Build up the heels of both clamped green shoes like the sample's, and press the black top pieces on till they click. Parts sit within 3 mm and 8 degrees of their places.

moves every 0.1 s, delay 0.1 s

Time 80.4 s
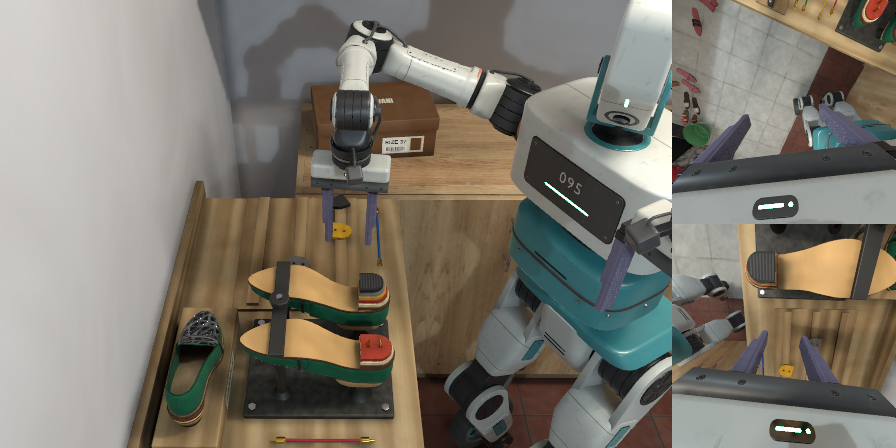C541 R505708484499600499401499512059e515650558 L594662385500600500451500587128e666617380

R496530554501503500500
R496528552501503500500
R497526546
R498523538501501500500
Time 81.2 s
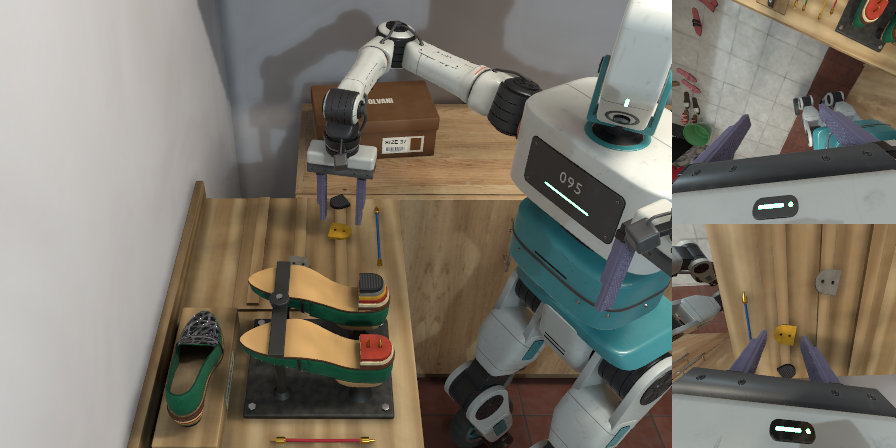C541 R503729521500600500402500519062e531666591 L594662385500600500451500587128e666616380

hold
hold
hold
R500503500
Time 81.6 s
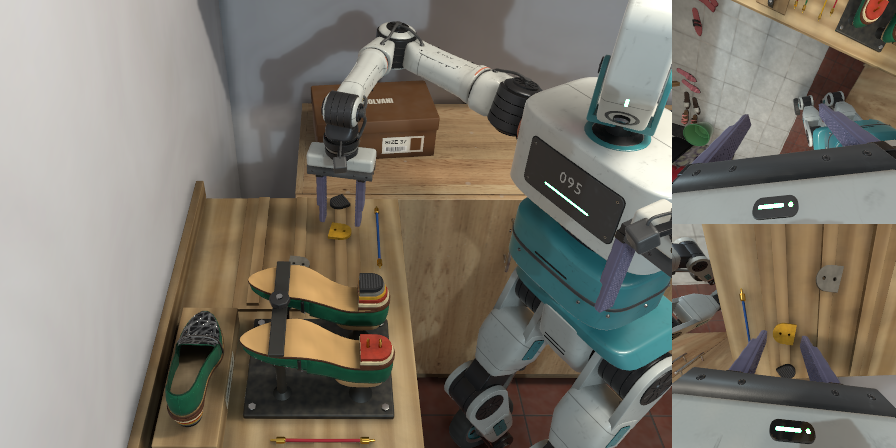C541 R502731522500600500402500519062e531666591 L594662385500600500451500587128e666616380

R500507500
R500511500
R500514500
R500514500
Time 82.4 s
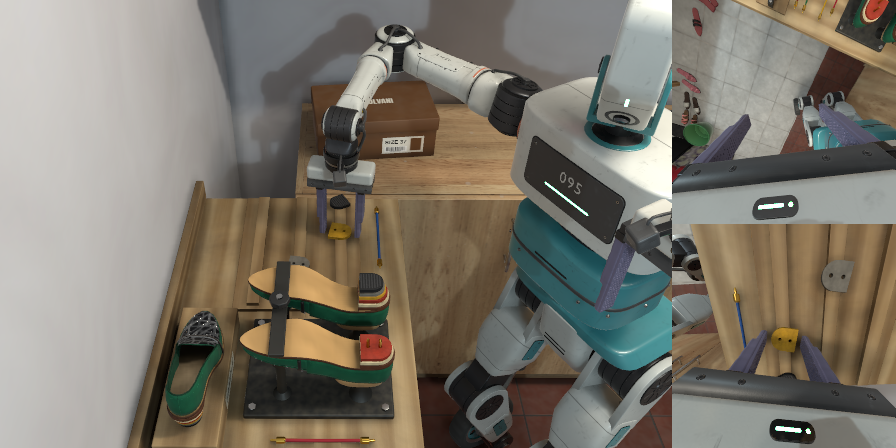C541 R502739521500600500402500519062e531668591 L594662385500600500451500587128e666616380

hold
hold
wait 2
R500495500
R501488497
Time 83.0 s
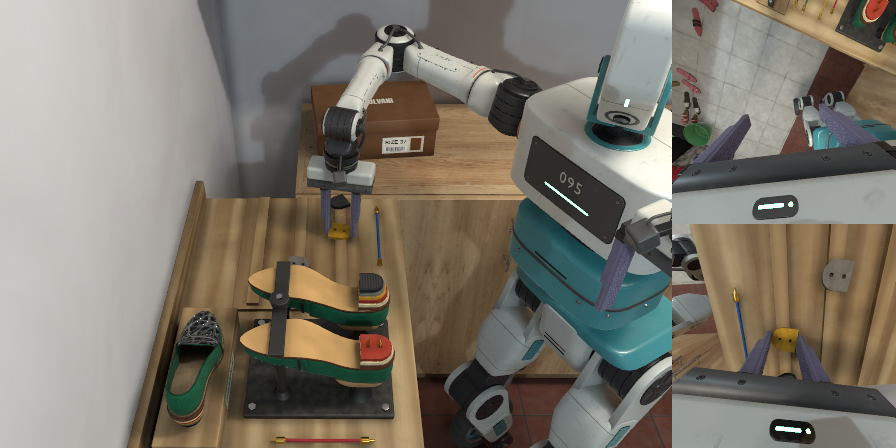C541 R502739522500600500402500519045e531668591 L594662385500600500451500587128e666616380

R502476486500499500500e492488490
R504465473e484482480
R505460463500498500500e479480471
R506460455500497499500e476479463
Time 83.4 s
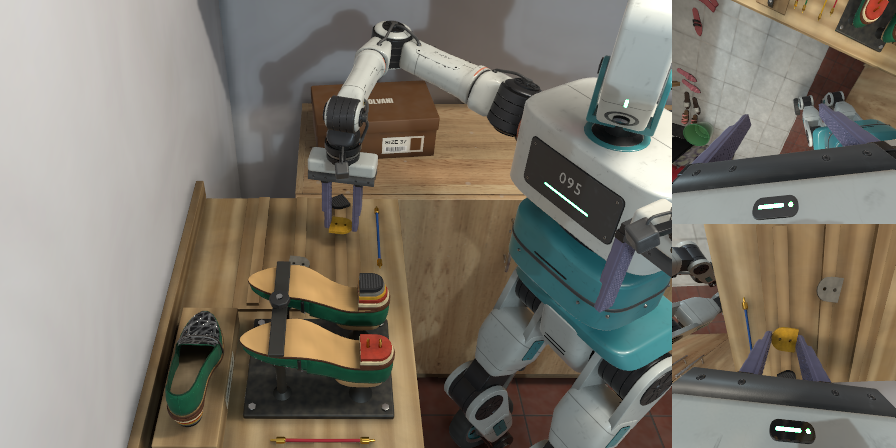C541 R503728515499600500402499518045e527663586 L594662385500600500451500587128e666617380

R507462451500497499500
R507466448500496500500
R507469446499496501500
R507472445499496500500
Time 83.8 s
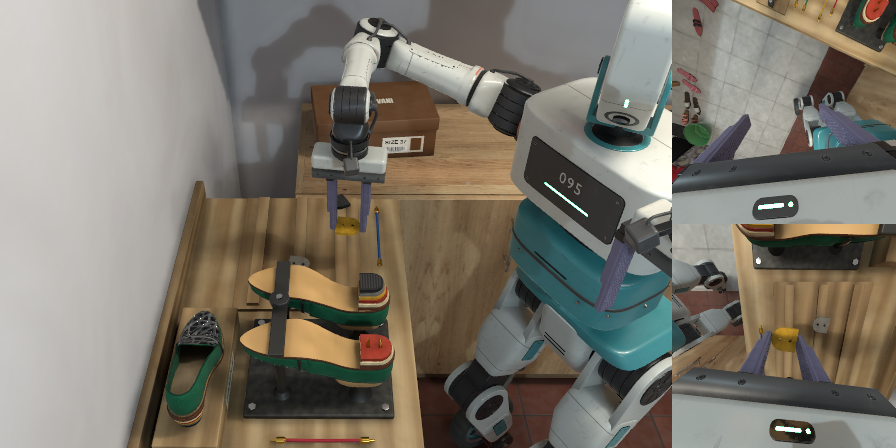C541 R506712494500600501401500513045e517653567 L594662385500600500451500587128e666617380

R507476444499496500500e492481446
R508480442499496500500e497481444
R508486440500497500500
R507491439499497501500
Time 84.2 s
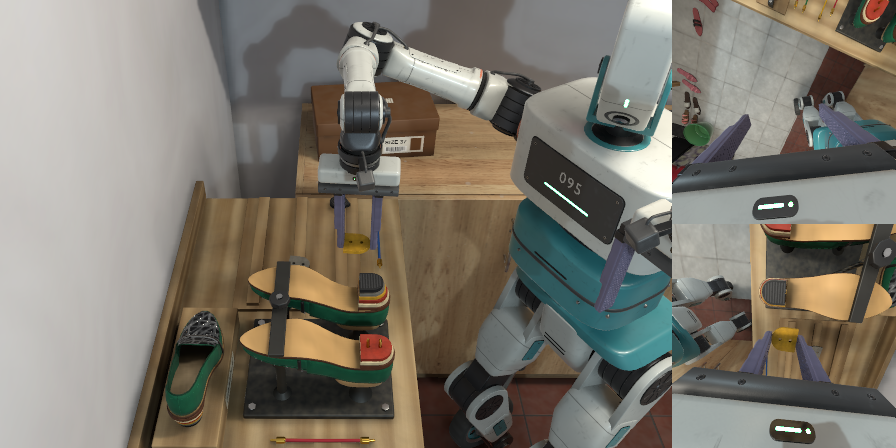C541 R510700469500600501400500507045e514645543 L594662385500600500451500587128e666616380

R507497439499496501500
R507503440
R506508444499498501500
R504511451499497501500
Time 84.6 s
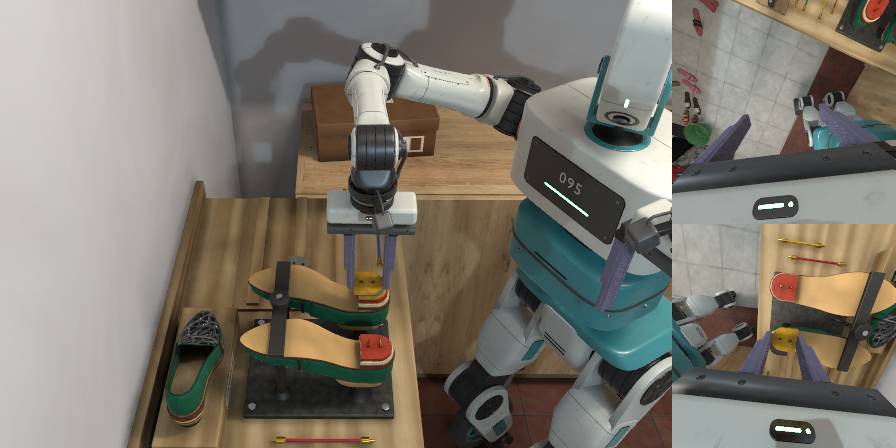C541 R514698442501600501400500502045e518643515 L594662385500600500451500587128e666617380

R503510462
R502508473
R500505485
R499502494
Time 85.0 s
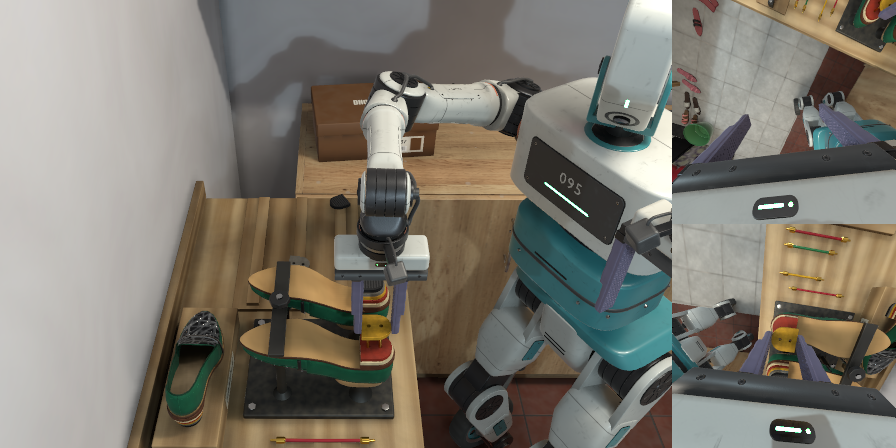C541 R516702424500600501400500500045e525646497 L594662385500600500451500587128e666617380

R499501498
hold
hold
hold
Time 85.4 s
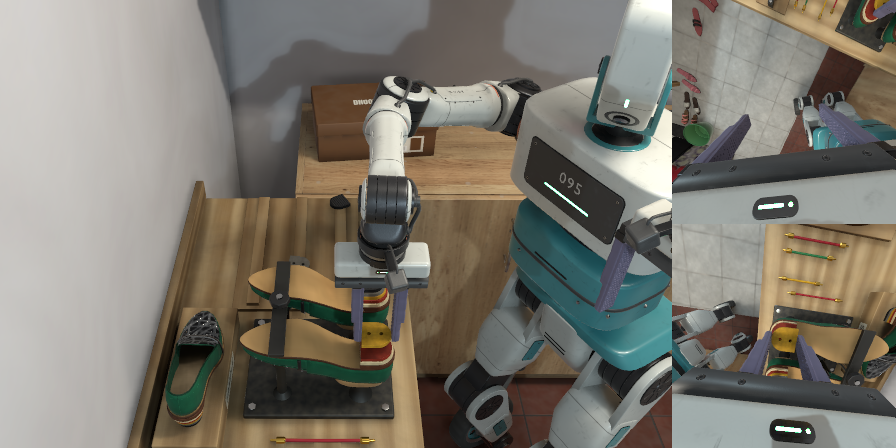C541 R516703422500600500400500500045e525646496 L594662385500600500451500587128e666617380

R500501501
R500503501
R500505500
R500506500
R500507500
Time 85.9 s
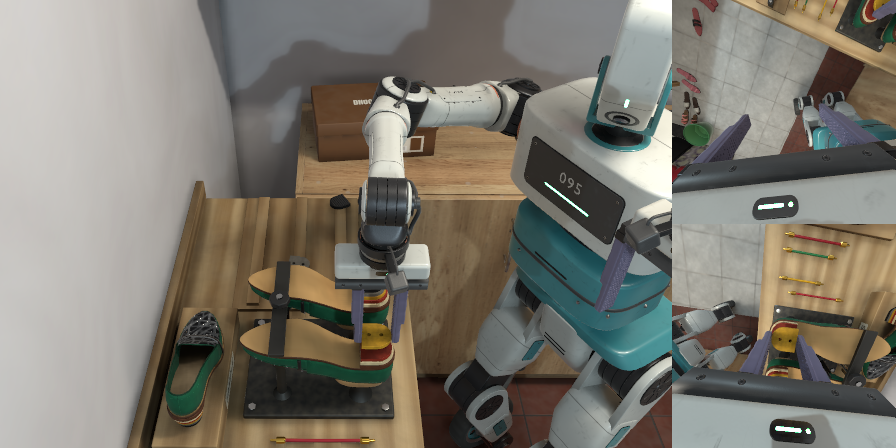C541 R516704422500600500400500500045e525647496 L594662385500600500451500587128e666617380

R499508500
R500508500
R500508500500500500511
R500506500
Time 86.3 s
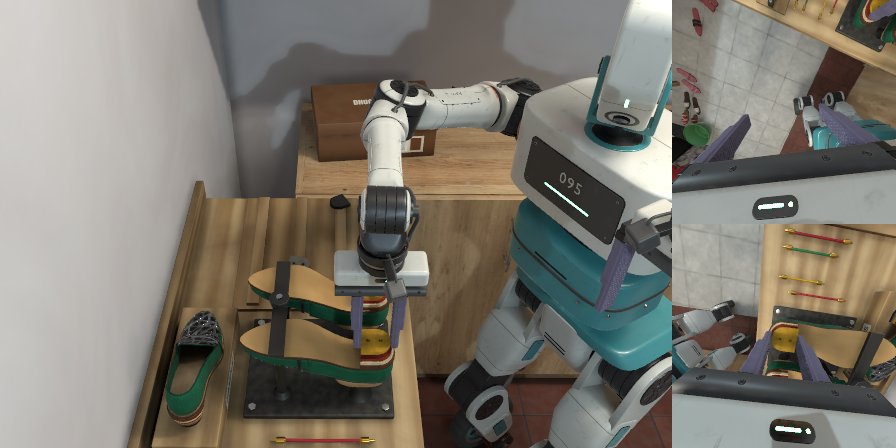C541 R516708422500600500400500500045e524648496 L594662385500600500451500587128e666617380

R500503500
R500501500
hold
hold
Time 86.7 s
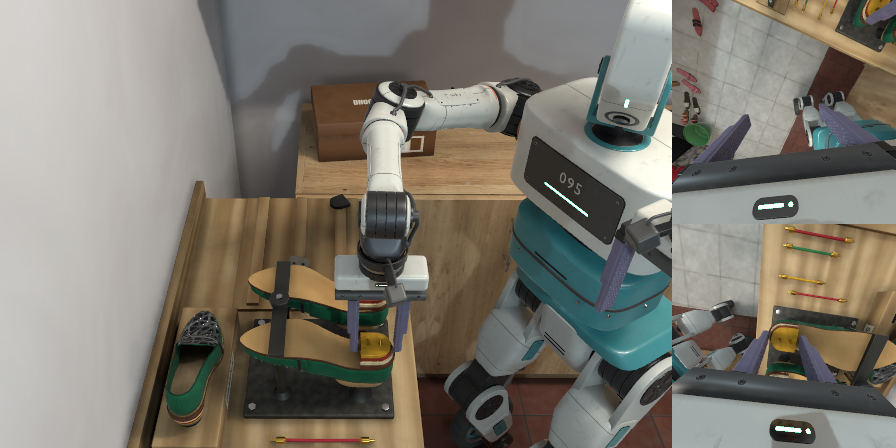C541 R516709422500600500400500500056e524649497 L594662385500600500451500587128e666617380

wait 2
R500495500
R499488504
R495481517500501500500
R490476533
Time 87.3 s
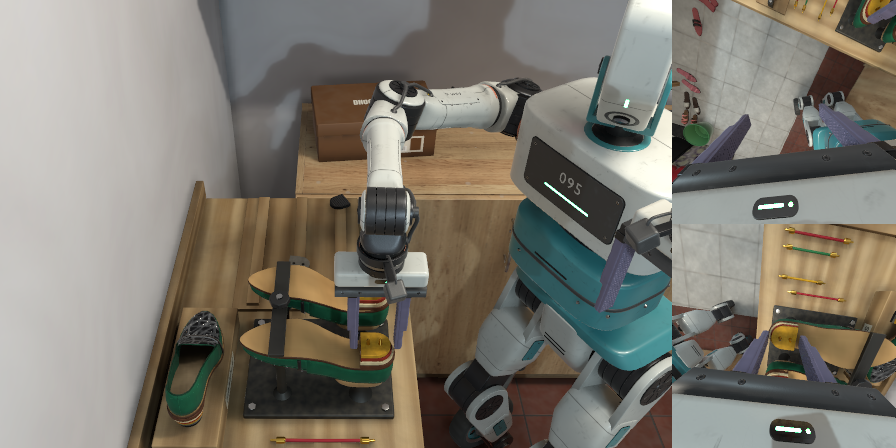C541 R516707423500600500400500500056e524648497 L594662385500600500451500587128e666617380

R486480544500502500500
R483486550500502499500e485490548
R480493551500503499500
R478497551500503500500
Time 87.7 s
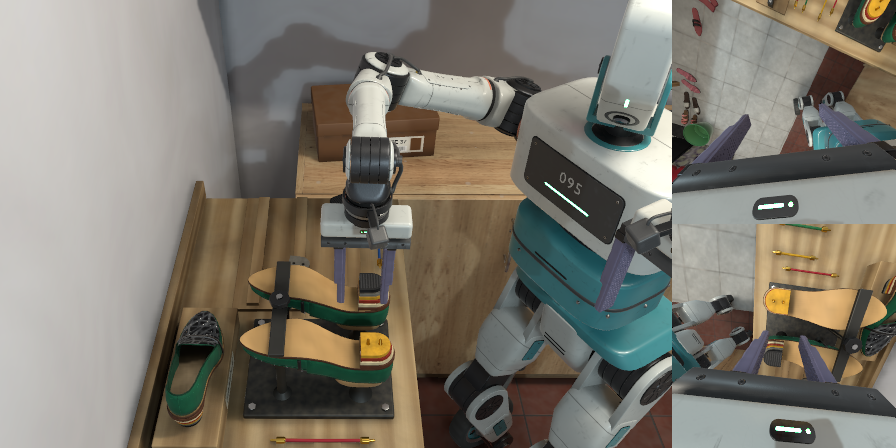C541 R509699441500600500400500503056e517643515 L594662385500600500451500587128e666617380

R478503551501503500500
R477507551501503499500
R477513550501503499500
R477517548501503500500
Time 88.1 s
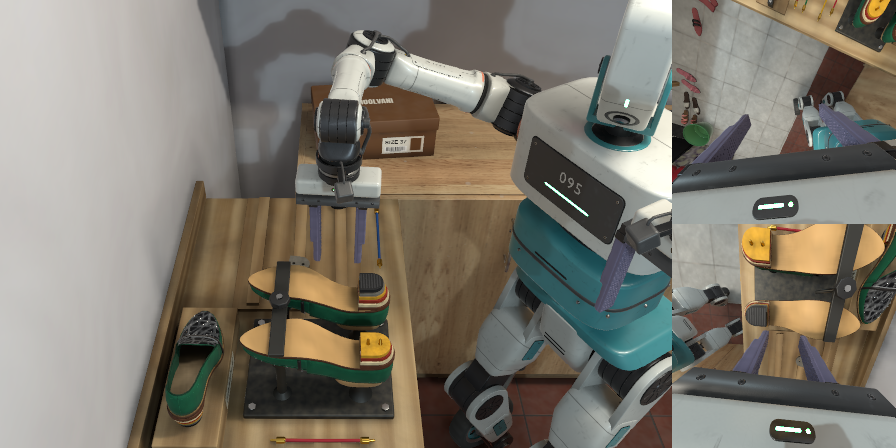C541 R499699464500600499400500507056e513645537 L594662385500600500451500587128e666617380

R477522545501502500500
R478527542501502500503
R479533537500503500500e504515531
R481537532
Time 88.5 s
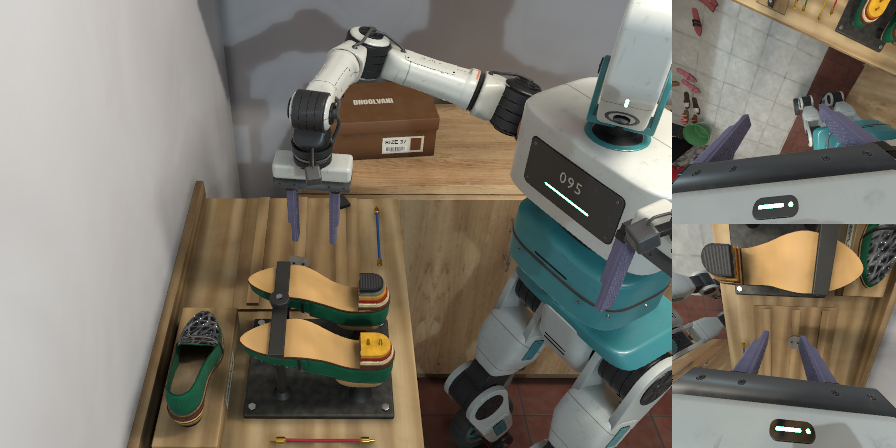C541 R489709484500600500401500511056e513652555 L594662385500600500451500587128e666617380

R486536524501501500500
R490534516501501500500
R494527509
R497519504
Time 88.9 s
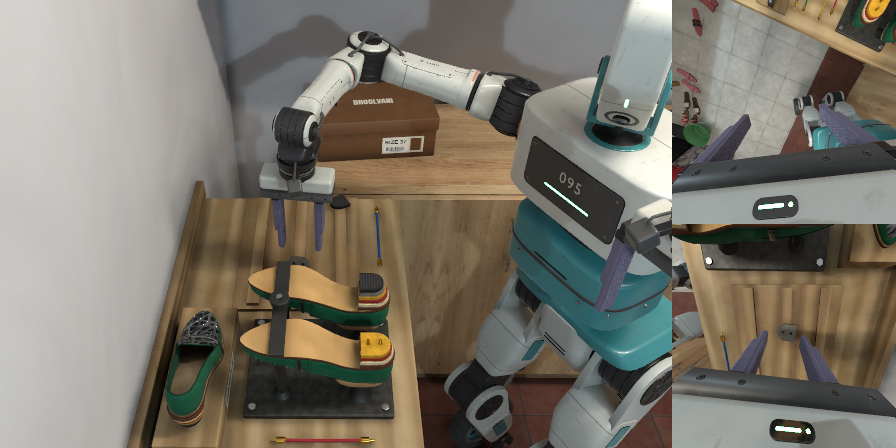C541 R482725495500600500401500514059e514659563 L594662385500600500451500587128e666617380

R499510502
R500505501
hold
hold
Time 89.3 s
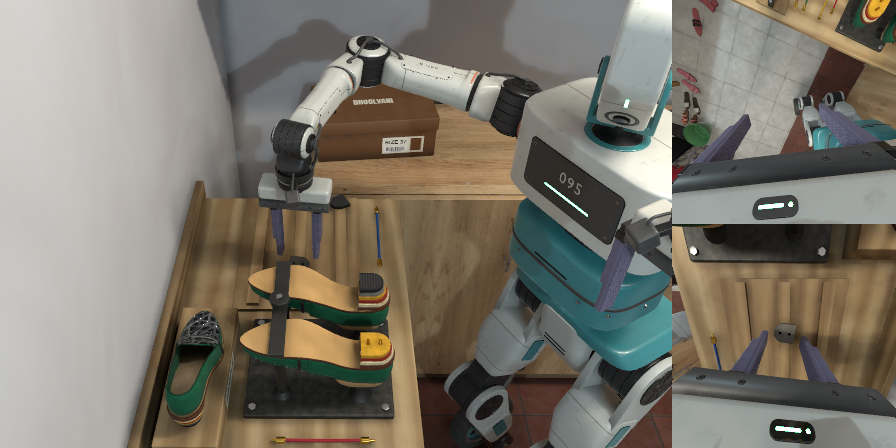C541 R482731497500600500401500514059e515661564 L594662385500600500451500587128e666617380

hold
R500503499
R500507499
R500511500
R500514500
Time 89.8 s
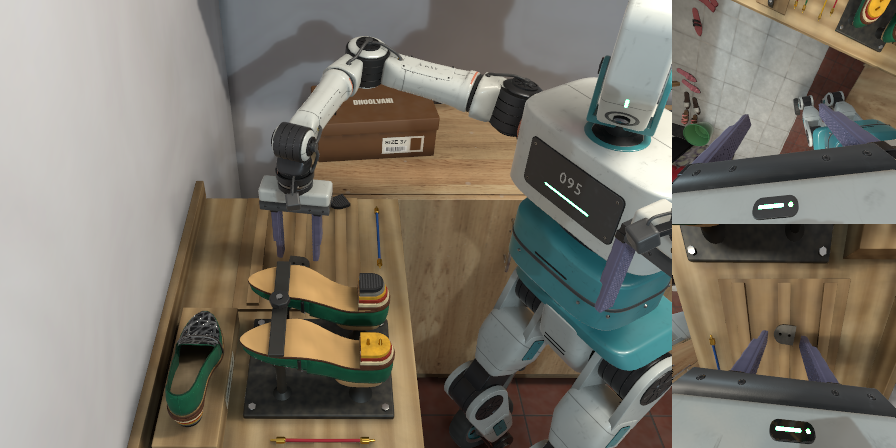C541 R482732496500600500401500514059e514662564 L594662385500600500451500587128e666617380

R500514500
R500511500500500501474
R500506500
R500503500
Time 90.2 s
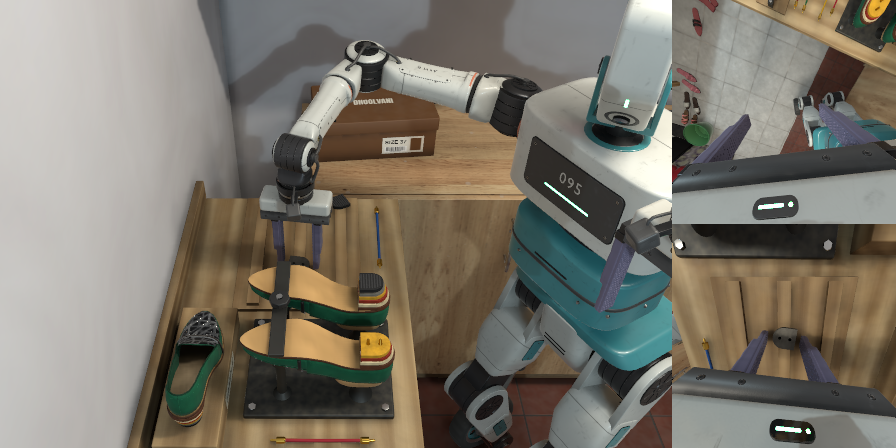C541 R482738496500600500401500514059e514664564 L594662385500600500451500587128e666617380

hold
hold
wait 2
R499496500
R501489499
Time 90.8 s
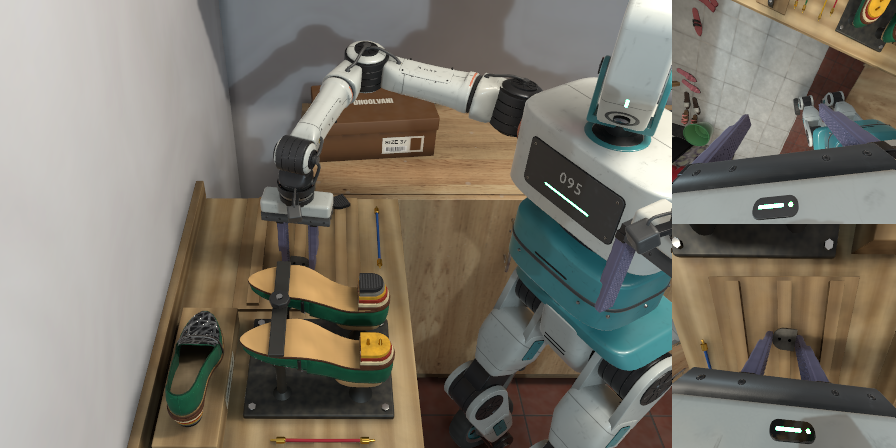C541 R482738496500600500401500514042e514664564 L594662385500600500451500587128e666617380

R507473493
R515459485500499499500e500481493
R521452477500498499500e499477487
R525452471500497500500e498477480
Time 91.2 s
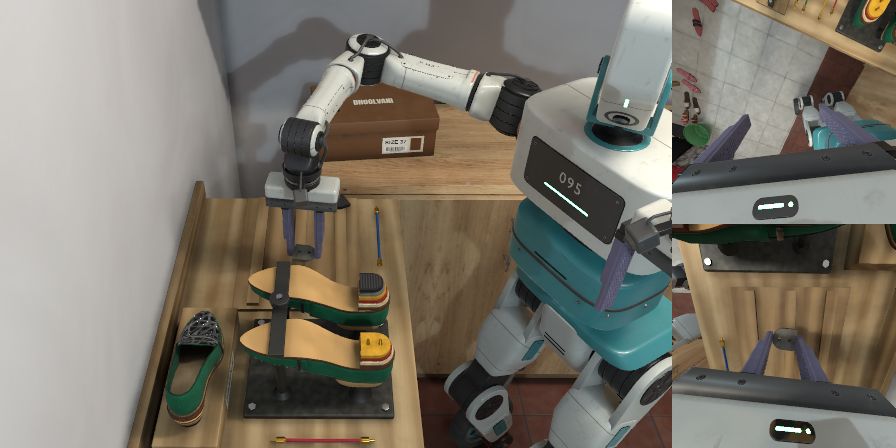C541 R486725492500600500401500513042e514660563 L594662385500600500451500587128e666617380

R527455466500497500500
R527459462500497499500
R527464456500497499500
R526471451500497500500
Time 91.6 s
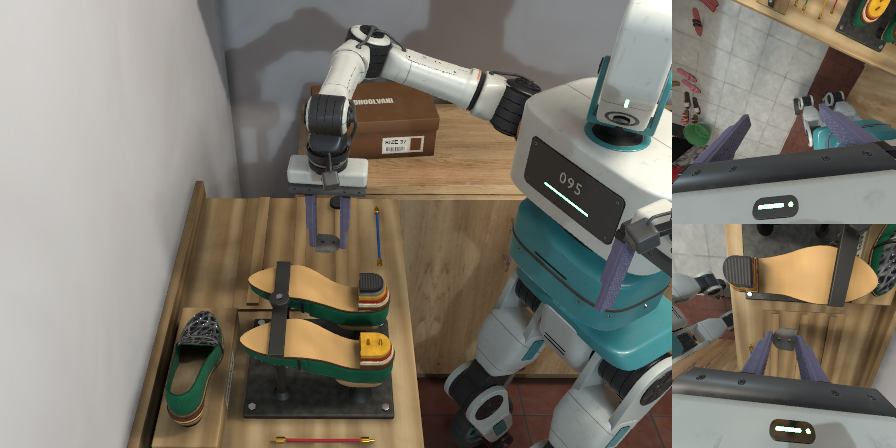C541 R497707478500600500400500509042e513650551 L594662385500600500451500587128e666617380

R524481446500497500500
R522489443500497500500
R518499440499497500500e509493444
R514507440499497500500
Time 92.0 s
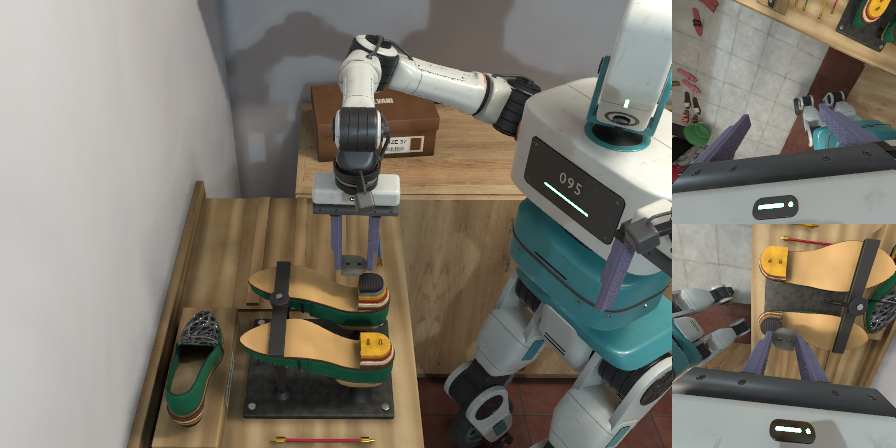C541 R509697452500600501400500504042e515644528 L594662385500600500451500587128e666617380

R511511445499497501500
R509512451499498501500
R506509462
R505506473
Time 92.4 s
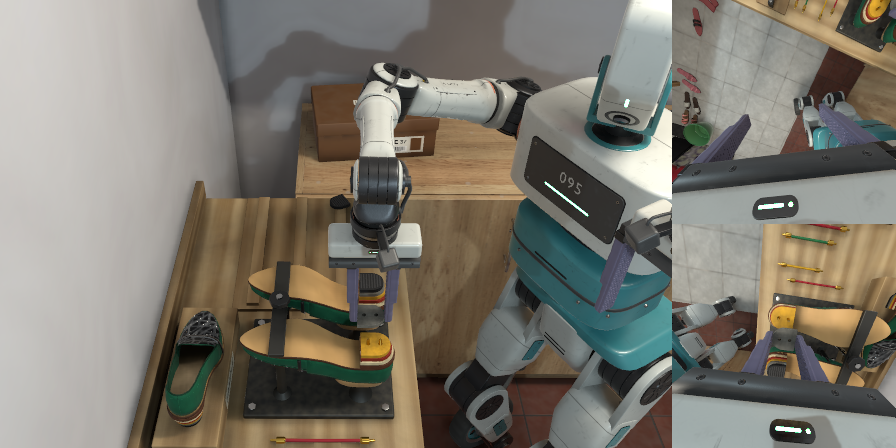C541 R514702428501600501400501500042e521644504 L594662385500600500451500587128e666616380

R503504485
R501502494
R499500498
hold
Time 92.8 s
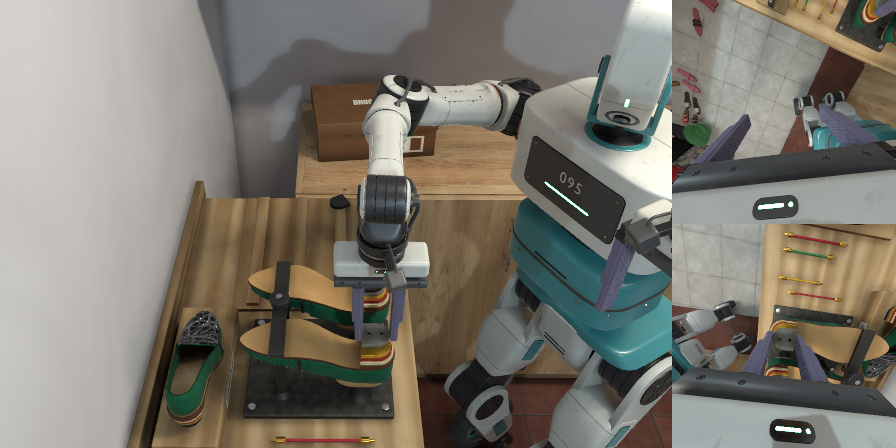C541 R515703422500600500400500500042e525646496 L594662385500600500451500587128e666616380

hold
hold
R500502501
R500504501500499500500
R500505501
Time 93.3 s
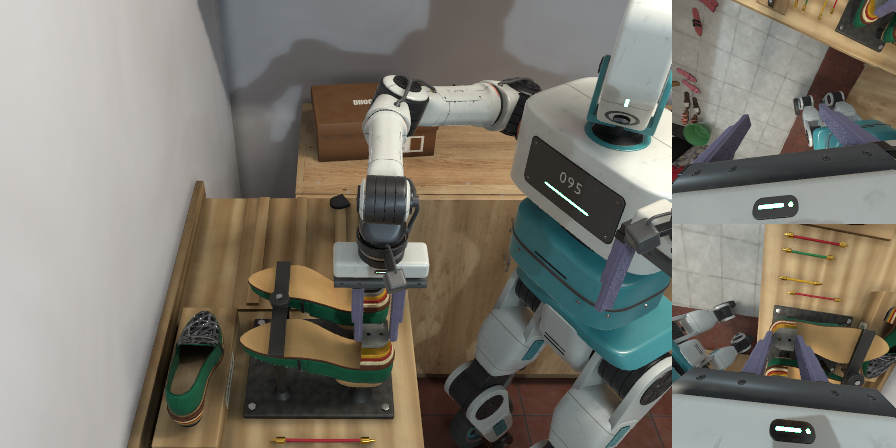C541 R515704422500600500400500500042e525646496 L594662385500600500451500587128e666616380

R500505500
R500507500
R500508500500500500511
R500506500
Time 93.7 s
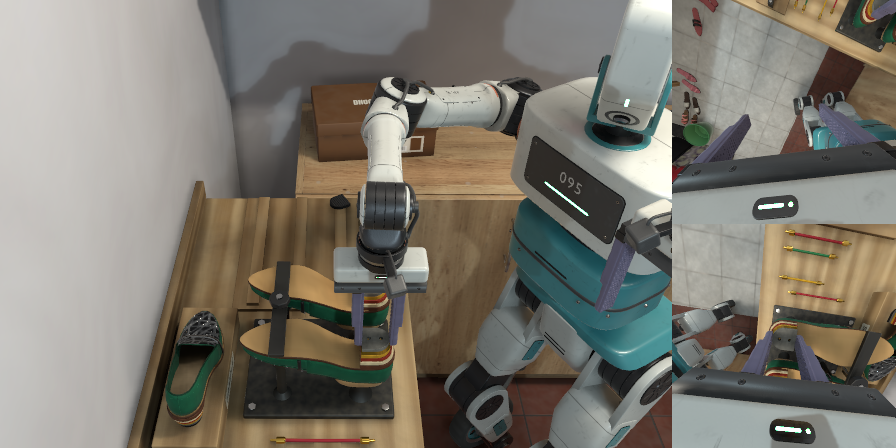C541 R515706423500600500400500499042e524647497 L594662385500600500451500587128e666616380

R500503500
hold
R499501500
hold
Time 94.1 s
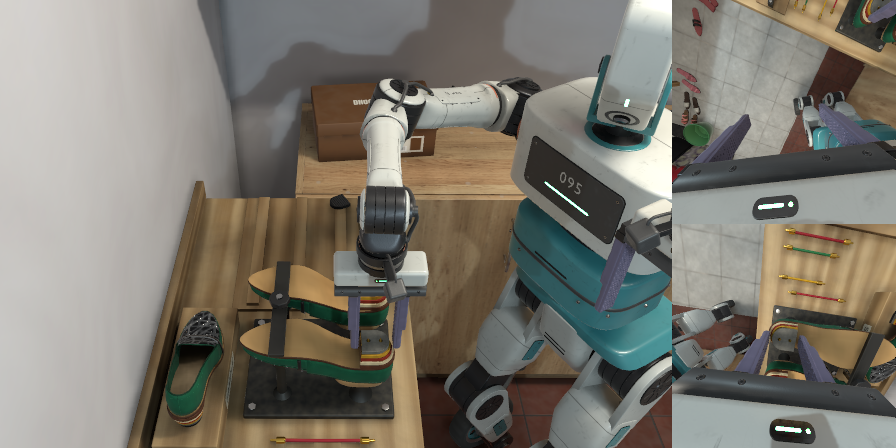C541 R515708423500600500400500499053e524648497 L594662385500600500451500587128e666616380

R500500500
hold
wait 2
R500494501
R499489505500502500500
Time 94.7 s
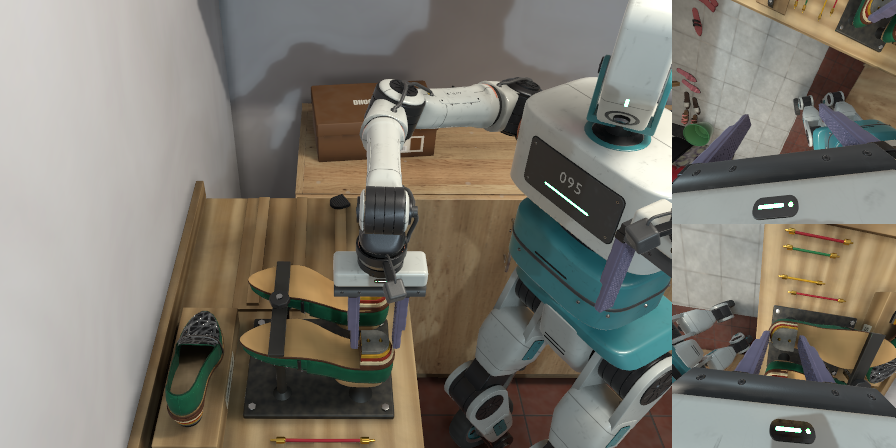C541 R515708423500600500400500499053e524648497 L594662385500600500451500587128e666616380

R498484521500509500500
R496482538500517500500
R494485549500524500500
R494491554500529499500
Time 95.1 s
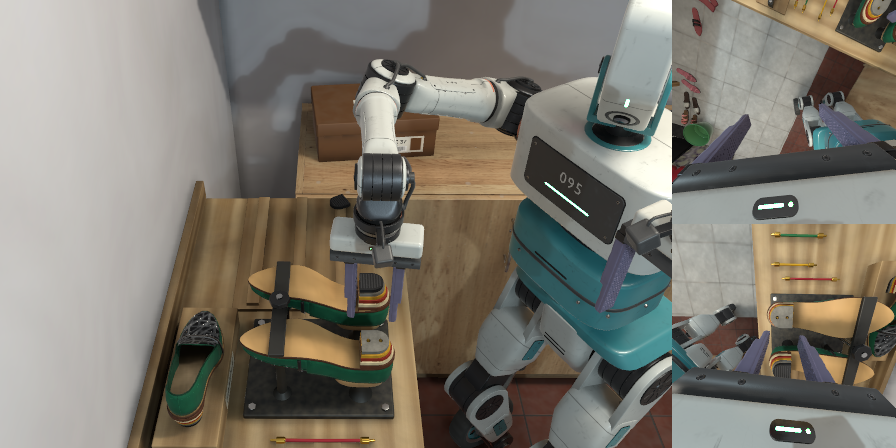C541 R514700434499600500402499518053e521644506 L594662385500600500451500587128e666616380

R495497555500532499500e489493555
R495501555501534499500e494494554
R495504554501535499500e497498552
R495506553501536499500e500501551
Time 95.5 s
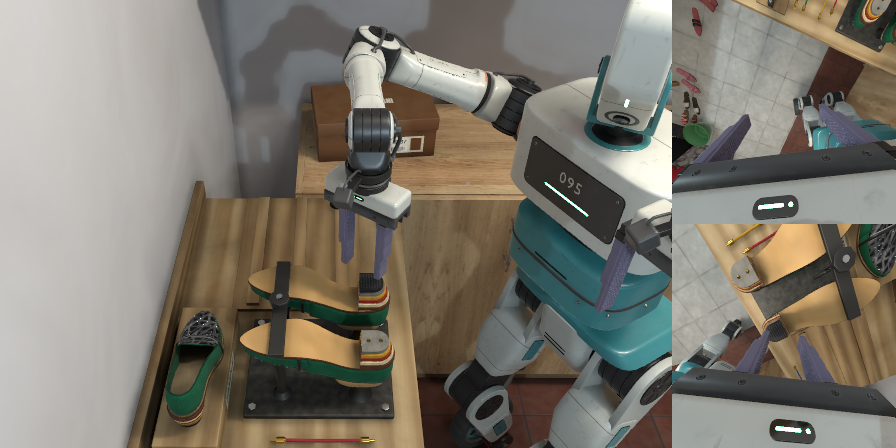C541 R511699458500600499422500563053e515641531 L594662385500600500451500587128e666617380

R494508553501537500500e503503550
R494510552501538500500e506505549
R494511551501538499500e509508547
R495512550501538499500e511512546
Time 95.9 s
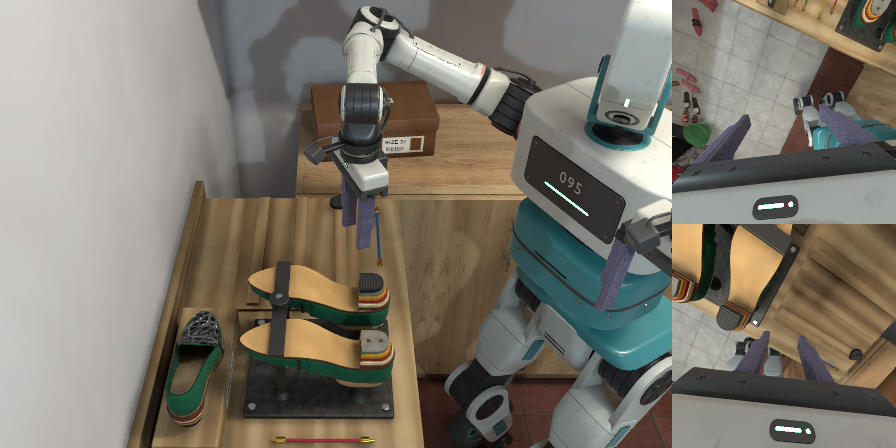C541 R509703482499600500469500595053e516642554 L594662385500600500451500587128e666616380

R495513550501538500500e514513545
R495514550500537500503e517515544
R494515550500536500500
R494517550501536499500
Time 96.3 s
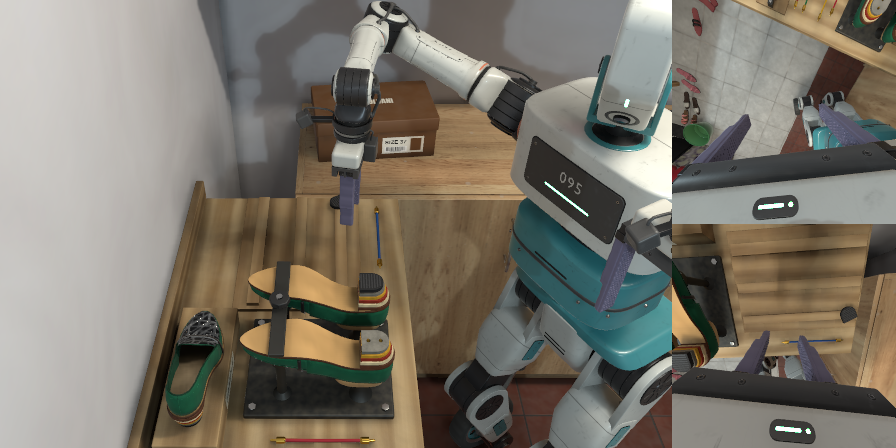C541 R506709504500600499526501596053e523648575 L594662385500600500451500587128e666616380

R495518550501535499500
R495519550501533500500
R495521550501530500500
R495522548501527500500
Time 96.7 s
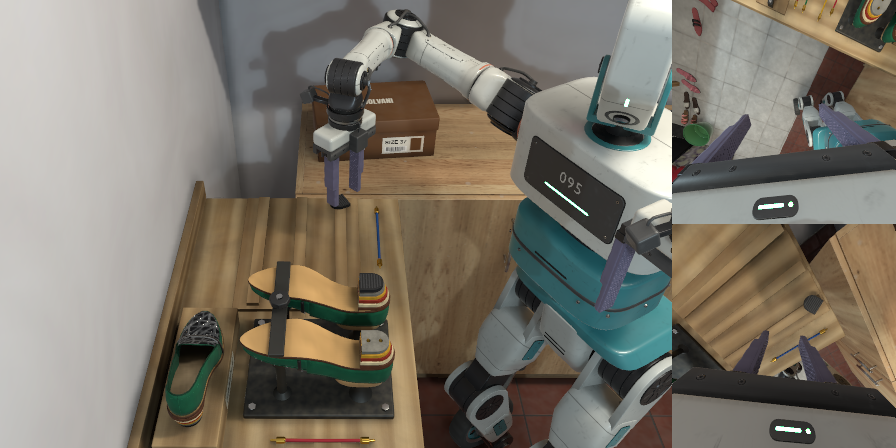C541 R504716524500600499567501574056e534660593 L594662385500600500451500587128e666616380

R495521541501521500500
R496520534501514500500
R497518523501507500500
R498515512
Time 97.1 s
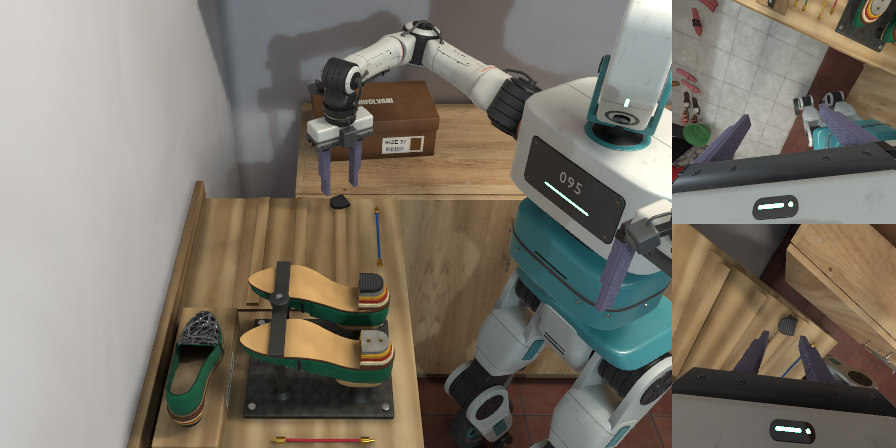C541 R502727544500600500588500547056e546671603 L594662385500600500451500587128e666616380

R499510505
R500505501
hold
hold
